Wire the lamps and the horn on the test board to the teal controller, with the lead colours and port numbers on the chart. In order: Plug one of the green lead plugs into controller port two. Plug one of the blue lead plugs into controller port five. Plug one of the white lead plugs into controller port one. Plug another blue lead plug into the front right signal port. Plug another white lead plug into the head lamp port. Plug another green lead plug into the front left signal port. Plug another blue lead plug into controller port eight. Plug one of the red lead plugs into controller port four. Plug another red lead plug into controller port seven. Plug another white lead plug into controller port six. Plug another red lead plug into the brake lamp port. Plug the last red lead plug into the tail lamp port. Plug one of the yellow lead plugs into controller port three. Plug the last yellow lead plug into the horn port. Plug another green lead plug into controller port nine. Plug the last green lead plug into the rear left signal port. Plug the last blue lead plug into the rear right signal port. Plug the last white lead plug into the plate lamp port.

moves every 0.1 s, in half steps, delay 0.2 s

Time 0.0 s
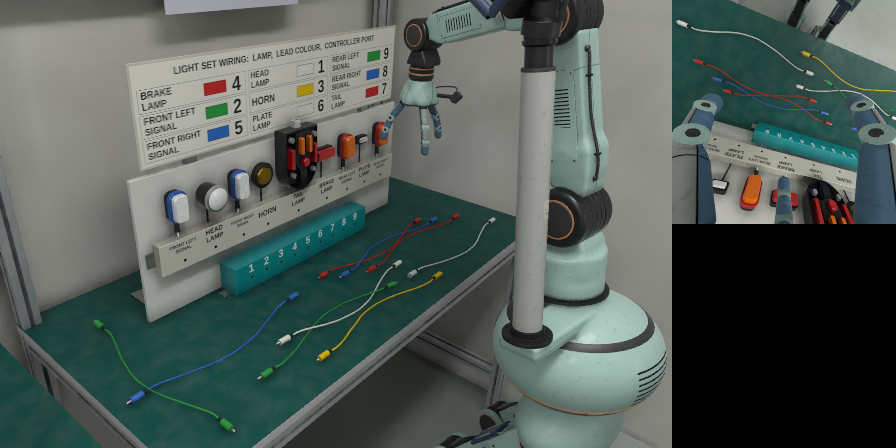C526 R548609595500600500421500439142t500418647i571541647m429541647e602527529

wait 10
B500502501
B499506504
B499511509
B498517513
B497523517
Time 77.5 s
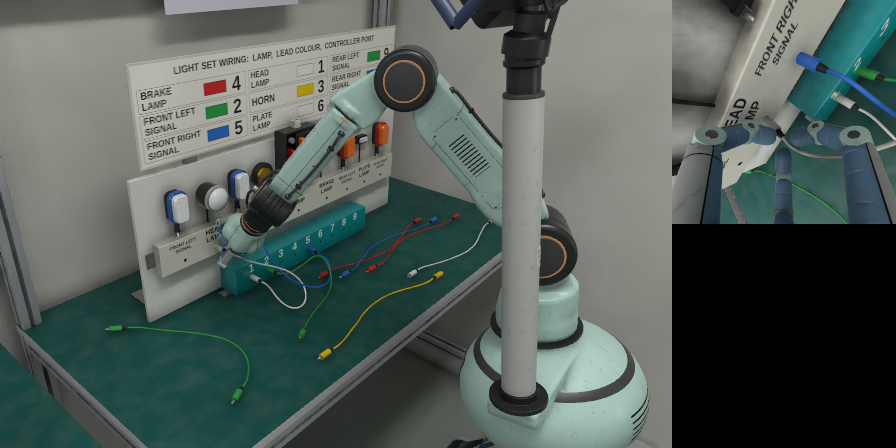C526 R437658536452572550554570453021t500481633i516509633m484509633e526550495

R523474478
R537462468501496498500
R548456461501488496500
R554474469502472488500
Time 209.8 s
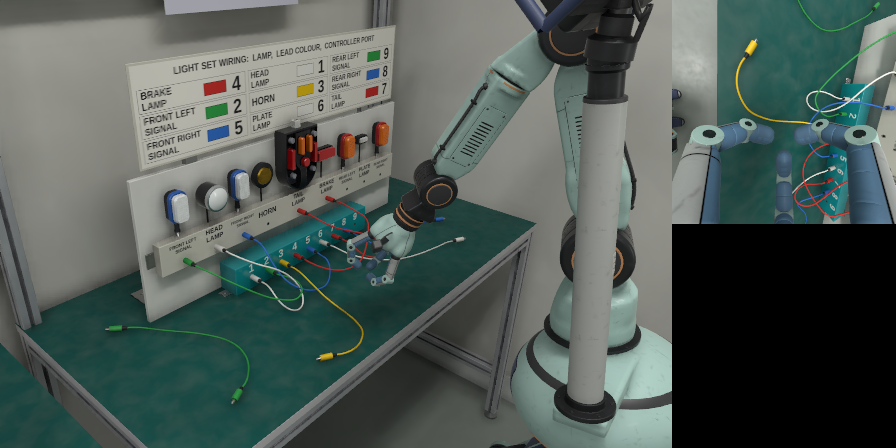C526 R513658509450586510457465583025t500479633i518510633m482510633e590529487

R472580449485464503500
R475570461486474498500
R480560471490484497500
R486544483493492496500
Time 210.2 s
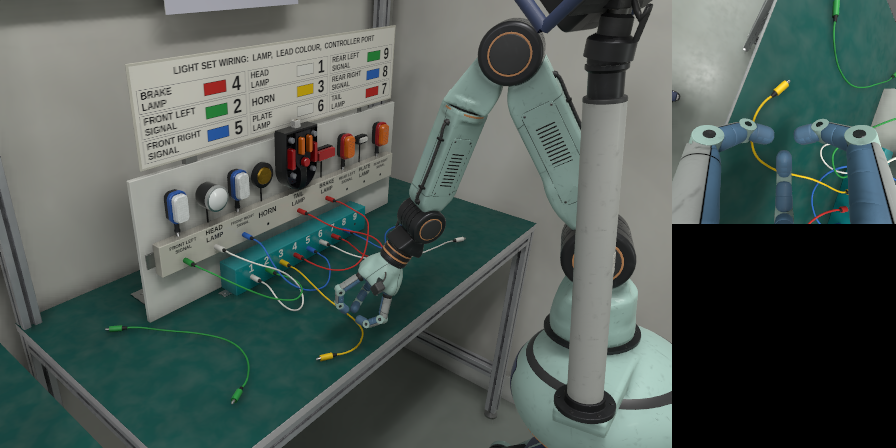C526 R506675495449585489434470569025t500479633i518510633m482510633e569538494

R491530492
R496516499498500499500
hold
hold
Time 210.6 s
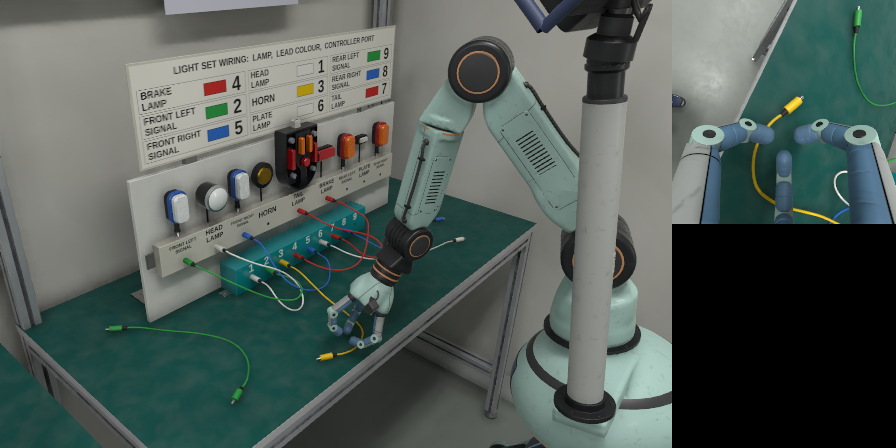C526 R504684492451586482430474567025t500479633i518510633m482510633e558546498

hold
R488504490500498500500
R477510481
R472516474501498498500
R472520474
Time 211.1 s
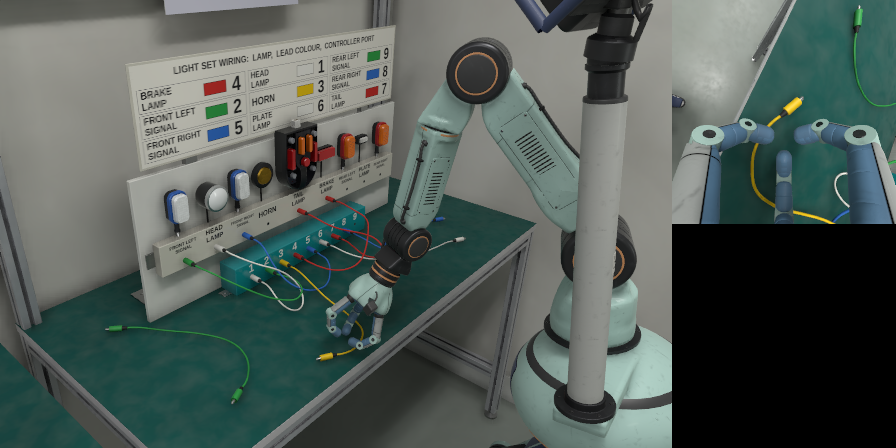C526 R502684491451586482430474566025t500479633i518510633m482510633e557547497

R478524482500498500500
R486522491t500505500i496498500m504498500
R495518496
R498512499t500505500i496498500m504497500
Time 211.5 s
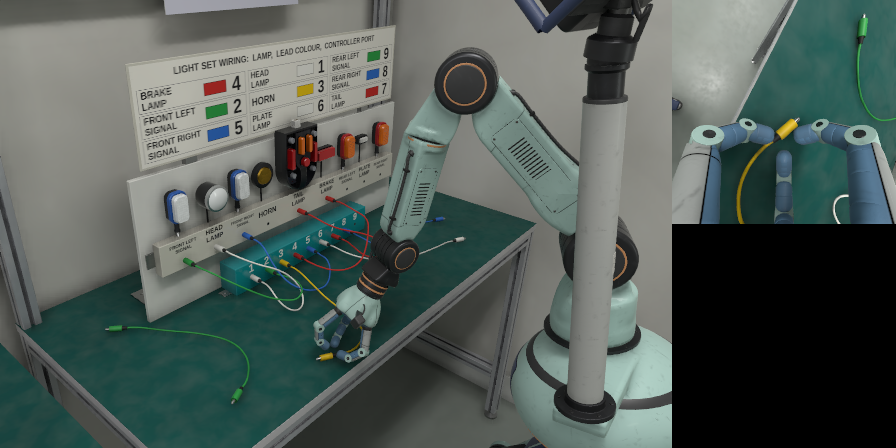C526 R497689486452586482429474565025t500479633i518510633m482510633e551552495

R500506500t500504500i496497500m504497500
Rt500504500i500499500m504497500
Rt500504500i500501500m504498500
R500504500t500502500i500501500m501500500
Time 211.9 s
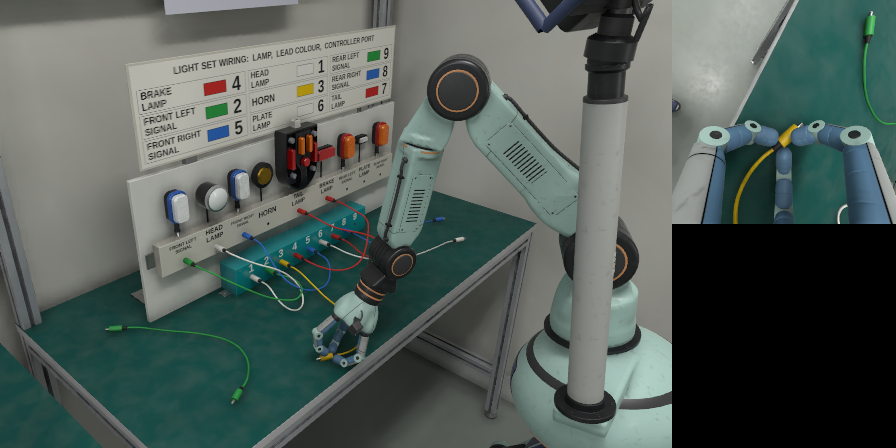C526 R496691485452586481429474565016t500484633i515509633m486508633e549554495

Rt500501498i495498497m503498497
Rt500502498i493496497m504497497
Rm504497497
Ri497498499
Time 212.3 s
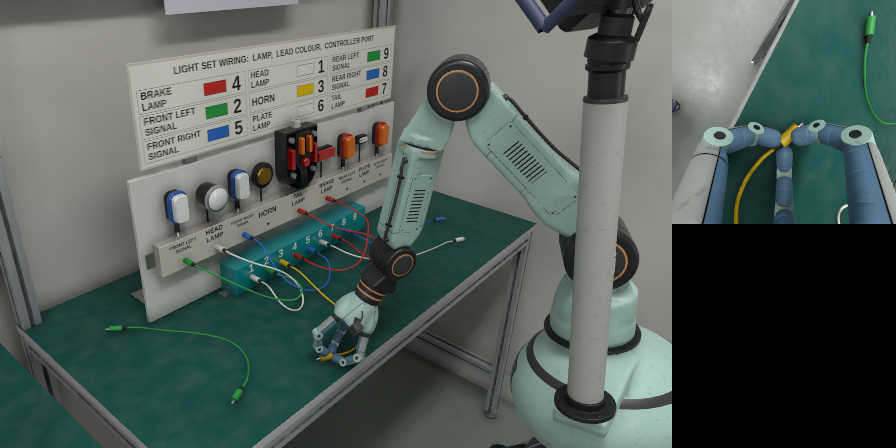C526 R496692485452586481429474565013t500488633i515508632m489507633e549554495

R500498500i499500501
R500488500i501500502m504497497
R500468500t500503499i498499500
R500456500t500503499i497498499m504497498
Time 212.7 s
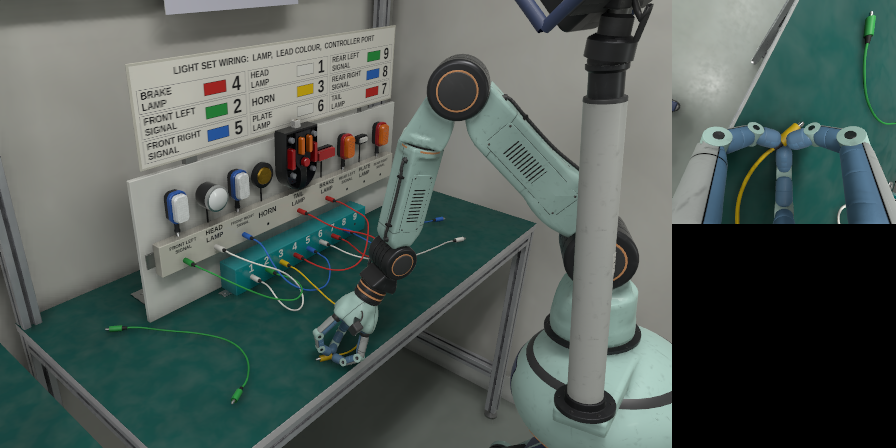C526 R496691485452586481429474565008t500488632i511506630m490506632e549554495

R500468500t500502499i498499499m503498498
Rt500503498i498499499m504497497
Ri498499499m505496496
R500500500t500504497
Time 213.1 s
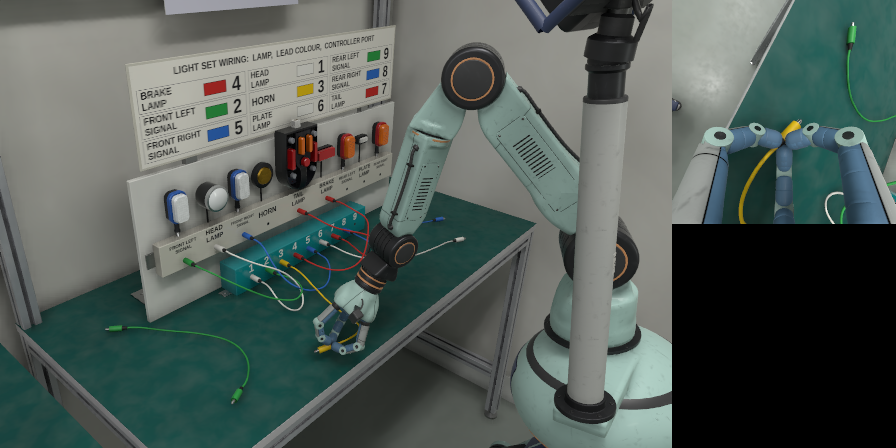C526 R496684485452586482429474565006t500489632i509505630m491506632e554548494

hold
Rm505495496
Rt500504498i497499499m506496496
hold
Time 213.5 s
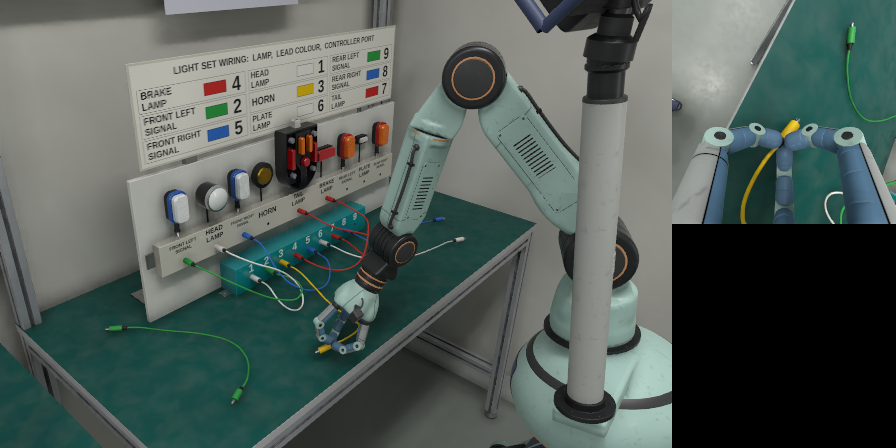C526 R496684485452586481429474565005t500489632i508505629m491506632e555548494

hold
hold
hold
hold
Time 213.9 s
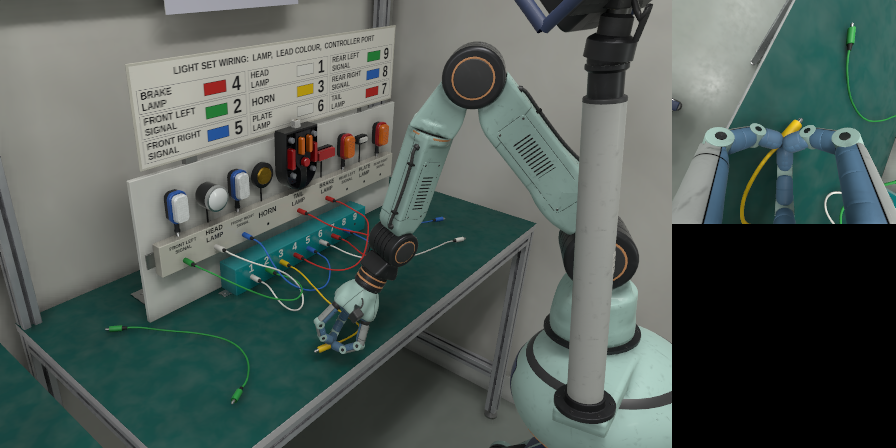C526 R496684485452586481429474565003t500490632i506504628m491506632e555548494

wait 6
R498488506502502501500
R496472515502504504500
R491458529501510506500
R487448547502516504500
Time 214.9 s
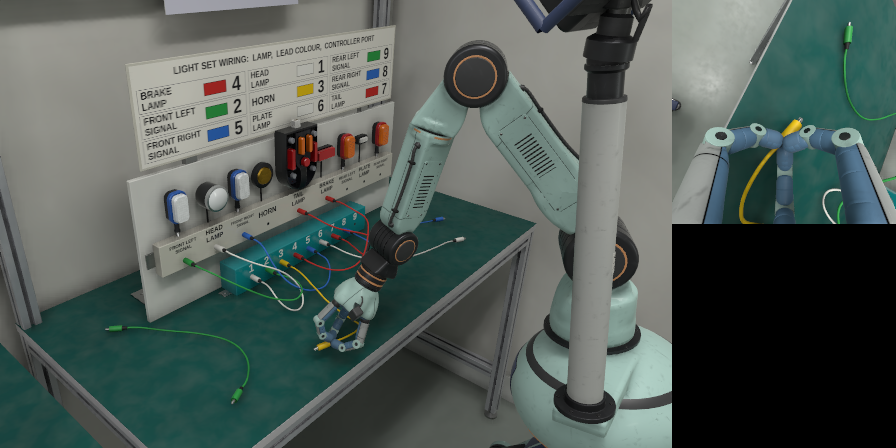C526 R496682486451586482429473566002t500490632i506504628m491506632e555548494

R479442566500526503500
R473438579502534501500
R471442588502540501500
R470448592503544503500
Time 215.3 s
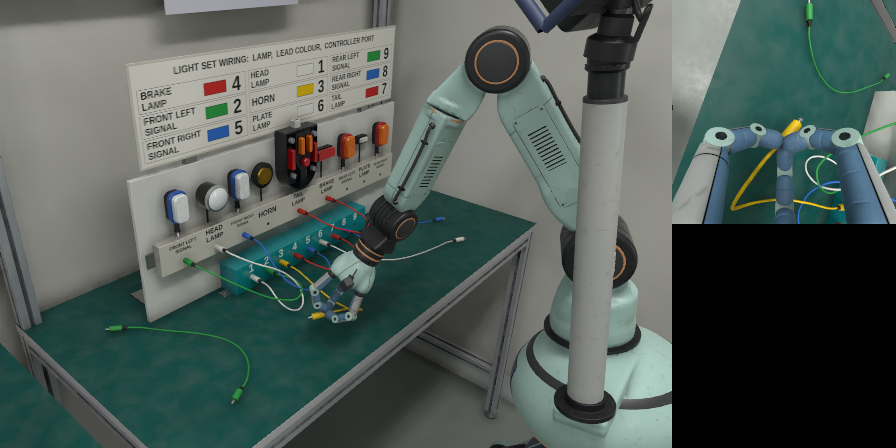C526 R492671498447584491441471576002t500490632i506504628m491506632e564542494

R468454595504546501500t500505497i498499499m507495495
R465460598504546501500i497498499m508494495
R465468598505546504500t500506496i496498498m509494493
R464474600503546505500
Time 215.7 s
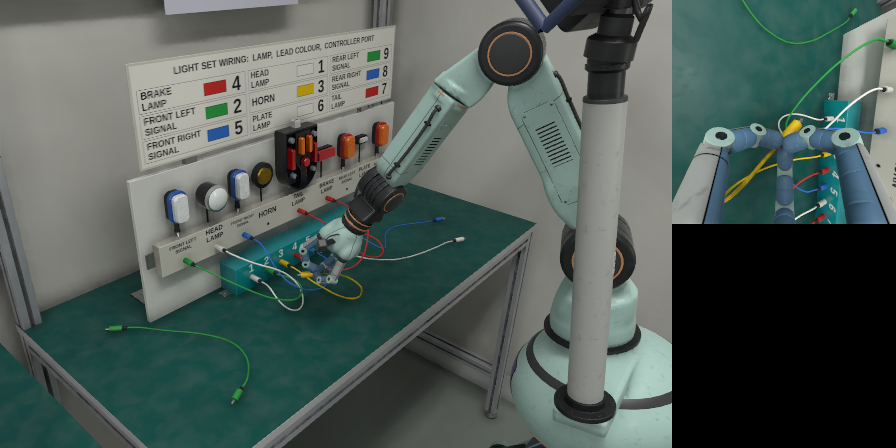C526 R486660519446583511469469590002t500490632i506504628m492506632e569538495

R460480602503546505500t500507496i496498498
R457488602505546507500
R455498598505542509500
R456506594505536509500
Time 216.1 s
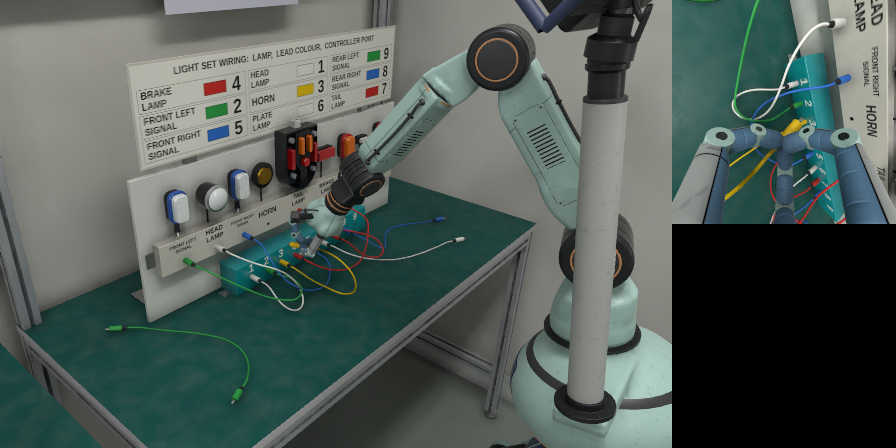C526 R478655542450581530503467594002t500490632i506503629m492506633e566541498

R459512578505526507500
R464514559503516505500
R471514541503508505500
R480512525503504503500t500506496i497498499m508494494
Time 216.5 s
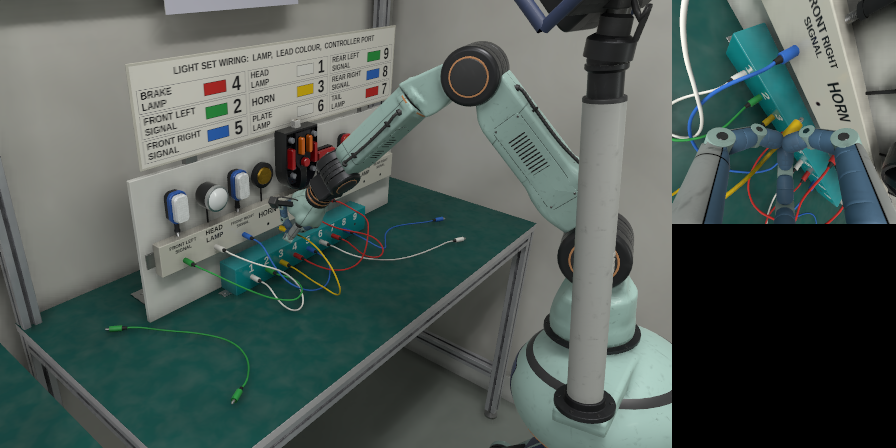C526 R469657561455578544527465590001t500490632i506503629m492506633e557550504

R488506511t500505497i498499500m507494495
hold
hold
hold
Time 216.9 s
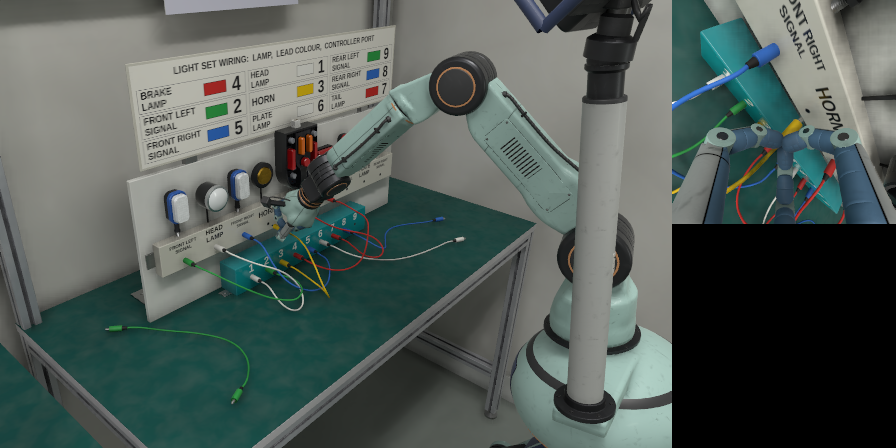C526 R466659566455576546530464588001t500490633i505503629m492506633e553555507

R498500499
R493500502501502498500
R491498505503504497500
R489500504501504496500
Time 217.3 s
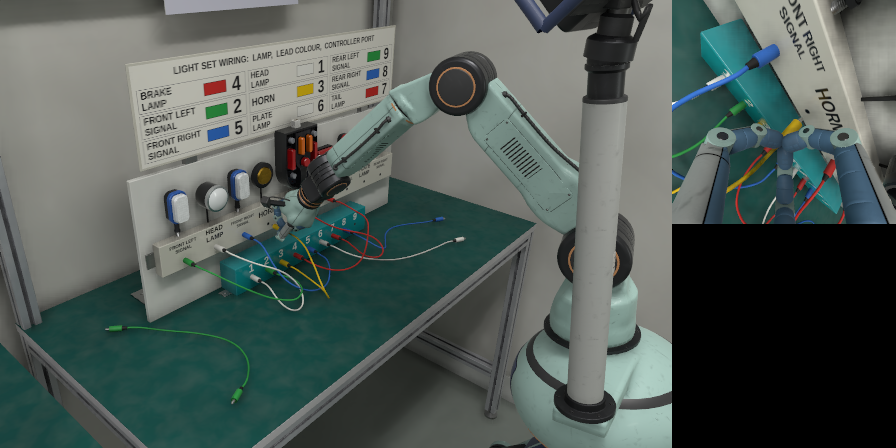C526 R466659566455576546530464588001t500490633i506503629m492506633e553555507

R491500505
R492500506
R494500508
R491500508
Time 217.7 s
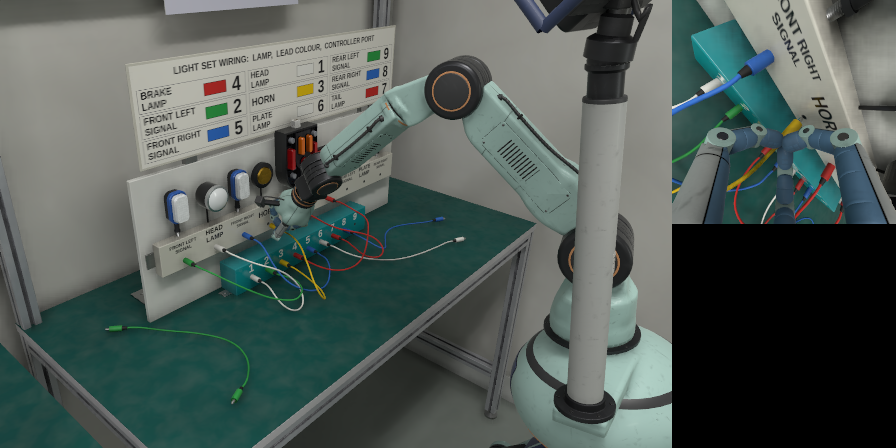C526 R463659567458577548531463587001t500490633i506503629m492506633e551556507

R491500508
R491500508t500506496i497498499m508494494
R488500511t500507496i496498498m509494493
R485500511t500508495i496498497m510493492
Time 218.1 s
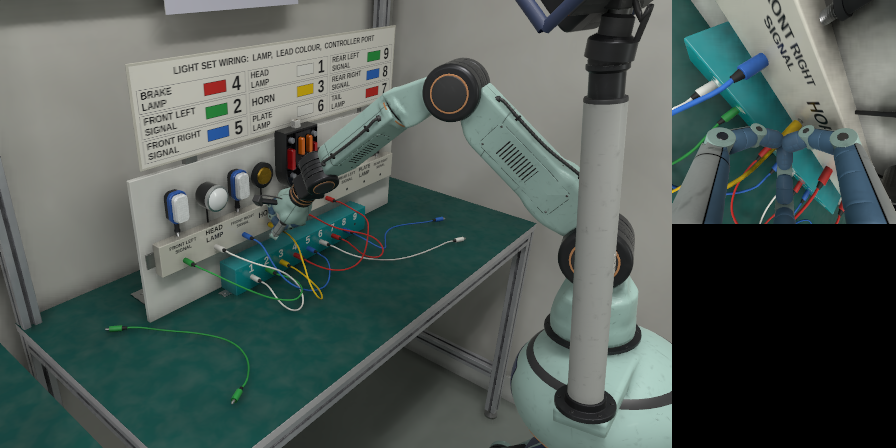C526 R462659568458577548531463587001t500490633i505503629m491506633e551558507

R484502513i496498497
R484502513
R484500513
R499502502
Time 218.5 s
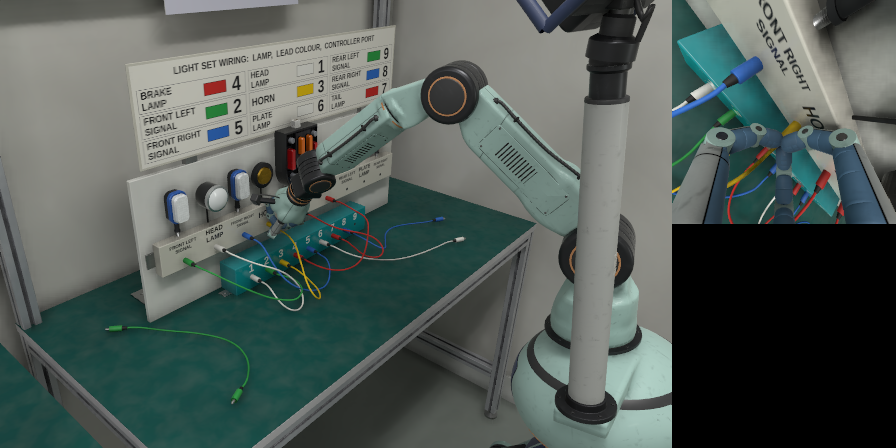C526 R461659569458577548531463587002t500490633i504503629m490505633e550559508

hold
hold
hold
hold
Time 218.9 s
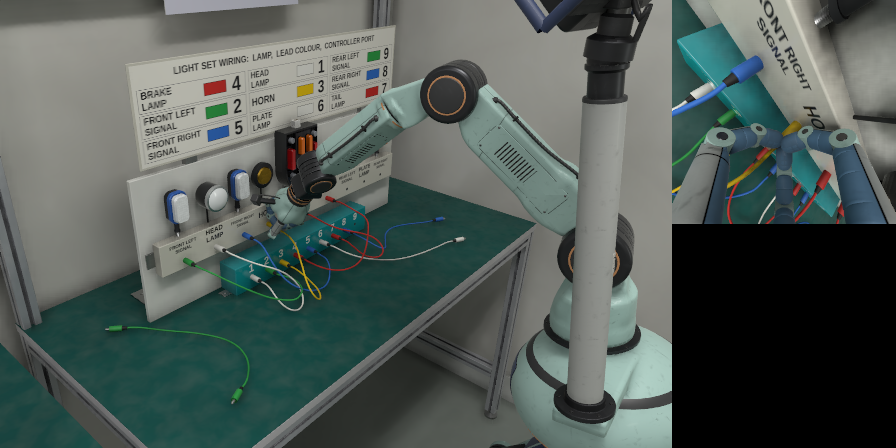C526 R461659569458577548531463587001t500490633i504503629m491506633e550559508

hold
R501500498
R505500494
R505500494t500507495i497498498m510494493
Rt500506496i497498499m508494494
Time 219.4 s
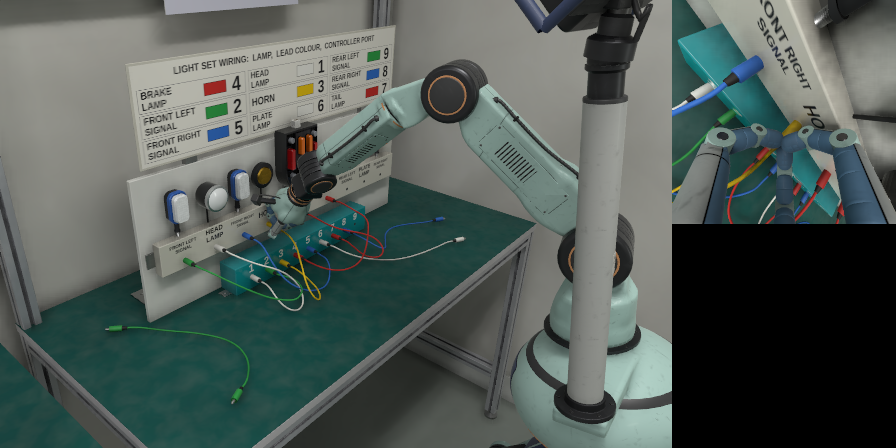C526 R461659569457577548531463587001t500491633i505503629m491506633e550558508

Rt500507496i496497498m509493493
Rt500507495i495497497m510492492
R504500498m510492491
R507500495t500503496i499499498m506495493
R509500492t500495499i506503501m497500497
